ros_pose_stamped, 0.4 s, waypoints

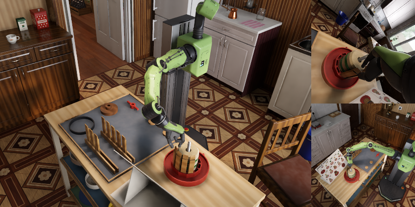R 470 -616 172, 27 -12 -96, 55 84 5, 10, tips 15 29 124, 16 64 126, 7 43 74, -10 40 66. Base. Camera 1055 -1343 1093, -57 57 -59, 69 73 3
pose: {position: {x: 0.4697, y: -0.6164, z: 0.1719}, orientation: {x: 0.285, y: 0.947, z: -0.019, w: 0.148}}
gripper: {position: 0.0095}
thumb: {thumb_x: 0.0150, thumb_y: 0.0292, thumb_z: 0.1242}
index: {index_x: 0.0155, index_y: 0.0641, index_z: 0.1256}
middle: {middle_x: 0.0065, middle_y: 0.0434, middle_z: 0.0742}
ring: {ring_x: -0.0100, ring_y: 0.0403, ring_z: 0.0656}
base: {forward: 0.0000, left: 0.0000, turn_left: 0.000}

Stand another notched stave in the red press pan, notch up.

pose: {position: {x: 0.4707, y: -0.6163, z: 0.2184}, orientation: {x: 0.278, y: 0.949, z: -0.016, w: 0.147}}
gripper: {position: 0.0094}
thumb: {thumb_x: 0.0148, thumb_y: 0.0291, thumb_z: 0.1242}
index: {index_x: 0.0154, index_y: 0.0640, index_z: 0.1256}
middle: {middle_x: 0.0065, middle_y: 0.0435, middle_z: 0.0745}
ring: {ring_x: -0.0100, ring_y: 0.0403, ring_z: 0.0662}
